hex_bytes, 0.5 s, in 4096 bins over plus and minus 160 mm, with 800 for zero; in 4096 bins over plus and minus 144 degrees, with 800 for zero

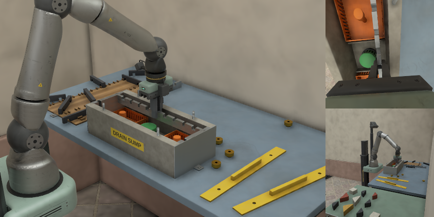R -32 684 1446, 0 100 0, 71 0 70, 10. Base. Camera 777, -1 42 91, 100 2 0

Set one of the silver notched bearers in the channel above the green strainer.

8028017ED7FF803803C62800800800
